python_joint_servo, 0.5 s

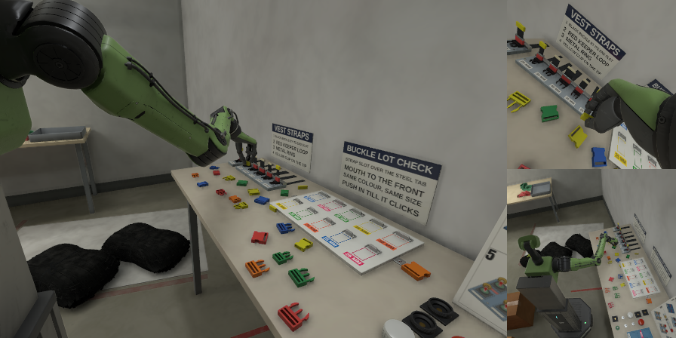R joints 32 40 66 -79 55, 551 -588 139, 1 -7 -100, 31 -95 7, 3, tips 15 38 124, 25 56 125, 6 58 125, -10 43 56. Torso joints 750. Base. Camera -408 -312 439, 90 -29 -32, -30 -95 1
arm.servo_j([0.562, 0.698, 1.144, -1.379, 0.966])
arm.gripper.move(0.003)
arm.move_thumb(0.015, 0.038, 0.124)
arm.move_index(0.025, 0.056, 0.125)
arm.move_middle(0.006, 0.058, 0.125)
arm.move_ring(-0.010, 0.043, 0.056)
torso.move(0.750)
base.move(0.000, 0.000, 0.000)

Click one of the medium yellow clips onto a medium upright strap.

arm.servo_j([0.562, 0.700, 1.144, -1.380, 0.965])
arm.gripper.move(0.000)
arm.move_thumb(0.017, 0.059, 0.116)
arm.move_index(0.022, 0.045, 0.121)
arm.move_middle(0.005, 0.047, 0.120)
base.move(0.155, -0.006, -0.077)
